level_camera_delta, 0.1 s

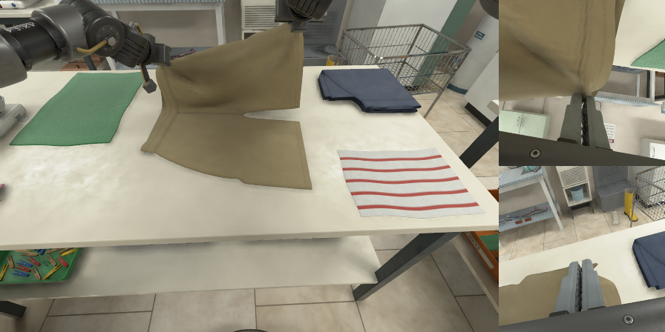R 115 202 698, 1 47 88, 100 0 -1, 4. L -264 313 709, 1 54 84, -100 -6 5, 4. Base. Head -5 48. Camera 1351, 0 74 67, 100 0 0

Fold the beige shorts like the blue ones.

R500500500500500500502 L500500500500500500502 B500500500 E500500
